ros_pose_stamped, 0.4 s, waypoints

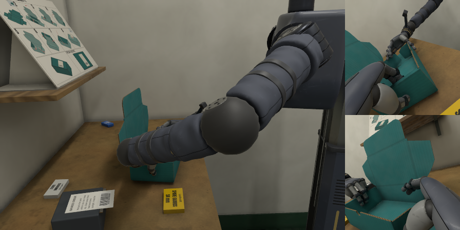R 478 -3 64, -5 92 -38, 91 20 37, 96, tips -3 -16 118, 21 97 125, 5 98 125, -12 123 114, -31 113 97. L 466 216 52, 6 -36 -93, -13 92 -36, 13, tips 14 -35 123, 23 -63 125, 5 -63 125, -10 -43 57, -22 -42 51. Base. Camera 174 928 487, 29 -91 -31, -96 -29 -4
right_pose: {position: {x: 0.4781, y: -0.0033, z: 0.0640}, orientation: {x: -0.438, y: -0.707, z: -0.457, w: 0.316}}
right_gripper: {position: 0.0960}
right_thumb: {thumb_x: -0.0033, thumb_y: -0.0158, thumb_z: 0.1176}
right_index: {index_x: 0.0213, index_y: 0.0970, index_z: 0.1251}
right_middle: {middle_x: 0.0045, middle_y: 0.0975, middle_z: 0.1253}
right_ring: {ring_x: -0.0121, ring_y: 0.1225, ring_z: 0.1145}
right_little: {little_x: -0.0313, little_y: 0.1126, little_z: 0.0965}
left_pose: {position: {x: 0.4664, y: 0.2158, z: 0.0519}, orientation: {x: -0.067, y: 0.980, z: -0.184, w: 0.016}}
left_gripper: {position: 0.0132}
left_thumb: {thumb_x: 0.0142, thumb_y: -0.0347, thumb_z: 0.1232}
left_index: {index_x: 0.0233, index_y: -0.0629, index_z: 0.1249}
left_middle: {middle_x: 0.0049, middle_y: -0.0630, middle_z: 0.1253}
left_ring: {ring_x: -0.0100, ring_y: -0.0431, ring_z: 0.0567}
left_little: {little_x: -0.0220, little_y: -0.0420, little_z: 0.0514}
base: {forward: 0.0000, left: 0.0000, turn_left: 0.000}

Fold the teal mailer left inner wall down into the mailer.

right_pose: {position: {x: 0.4781, y: -0.0036, z: 0.0609}, orientation: {x: -0.441, y: -0.704, z: -0.454, w: 0.321}}
right_thumb: {thumb_x: -0.0051, thumb_y: -0.0141, thumb_z: 0.1177}
right_index: {index_x: 0.0213, index_y: 0.0969, index_z: 0.1251}
right_ring: {ring_x: -0.0162, ring_y: 0.1179, ring_z: 0.1173}
right_little: {little_x: -0.0314, little_y: 0.1127, little_z: 0.0966}
left_pose: {position: {x: 0.4659, y: 0.2160, z: 0.0540}, orientation: {x: -0.067, y: 0.976, z: -0.206, w: 0.016}}
left_gripper: {position: 0.0001}
left_thumb: {thumb_x: 0.0167, thumb_y: -0.0607, thumb_z: 0.1123}
left_index: {index_x: 0.0213, index_y: -0.0474, index_z: 0.1190}
left_middle: {middle_x: 0.0050, middle_y: -0.0475, middle_z: 0.1174}
left_ring: {ring_x: -0.0100, ring_y: -0.0428, ring_z: 0.0557}
left_little: {little_x: -0.0216, little_y: -0.0420, little_z: 0.0513}
